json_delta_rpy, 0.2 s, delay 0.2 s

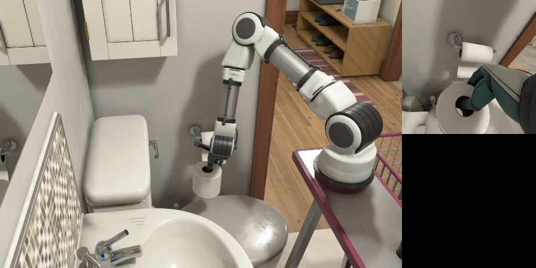R 618 -430 681, 26 -13 -96, -45 -89 0, 27, tips 15 24 124, 21 66 125, 4 66 125, -13 62 121. Camera 825 758 1634, -12 -82 -55, -99 14 0

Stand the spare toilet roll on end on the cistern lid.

{"arm": {"position": {"x": 17.7, "y": 4.2, "z": 42.6}, "rotation": {"roll": 0.0, "pitch": 0.0, "yaw": 2.1}, "grip": 0.12}}
